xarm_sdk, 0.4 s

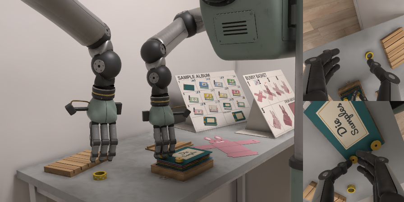R 349 37 72, 0 0 -100, -82 57 0, 12, tips 0 -12 142, 23 15 146, 0 18 146, -23 15 146. L 398 256 126, 22 2 -98, 88 -44 19, 69, tips 0 44 145, 23 -43 147, 0 -43 147, -23 -43 147. Base. Camera -289 830 376, 64 -76 -14, -77 -64 -4
right.set_servo_cartesian([349.0, 36.8, 72.0, 180.0, 0.2, -125.1])
right.set_gripper_position(83)
right.move_thumb(0.0, -12.2, 141.8)
right.move_index(23.0, 15.3, 146.2)
right.move_middle(0.0, 17.8, 146.4)
right.move_ring(-23.0, 15.2, 146.2)
left.set_servo_cartesian([397.8, 255.6, 126.5, 168.9, -6.4, 64.6])
left.set_gripper_position(468)
left.move_thumb(0.0, 44.3, 145.2)
left.move_index(23.0, -42.9, 146.6)
left.move_middle(0.0, -42.9, 146.5)
left.move_ring(-23.0, -42.9, 146.6)
base.move(0.0, 0.0, 0.0)

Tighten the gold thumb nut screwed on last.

right.set_servo_cartesian([348.2, 34.8, 68.4, 180.1, -0.3, -177.1])
right.set_gripper_position(89)
right.move_thumb(0.0, -16.1, 144.3)
right.move_index(23.0, 14.2, 146.2)
right.move_middle(0.0, 15.3, 146.2)
right.move_ring(-23.0, 14.0, 146.1)
left.set_servo_cartesian([398.1, 255.2, 126.6, 168.9, -6.5, 64.5])
left.set_gripper_position(471)
left.move_thumb(0.0, 44.0, 145.2)
left.move_index(23.0, -43.2, 146.6)
left.move_middle(0.0, -43.2, 146.5)
left.move_ring(-23.0, -43.3, 146.6)
base.move(0.0, -0.1, 0.0)
